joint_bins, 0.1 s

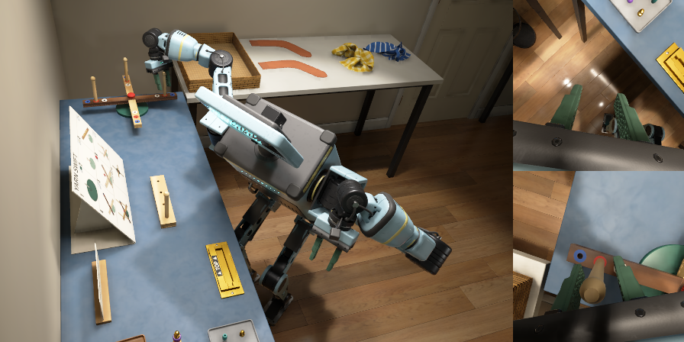R joints 106 145 -75 76 115 -112 -150, -39 -694 109, 1 29 -96, 100 -7 -1, 40. L joints 159 77 -73 130 110 -109 56, 385 349 192, 34 0 -94, 0 -100 0, 44. Torso joints 226. Base. Camera 1159 565 1147, -65 -39 -65, -60 79 12

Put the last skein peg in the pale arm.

128 128 128 128 128 128 128 92 128 128 128 128 128 128 128 102 128 128 128 128
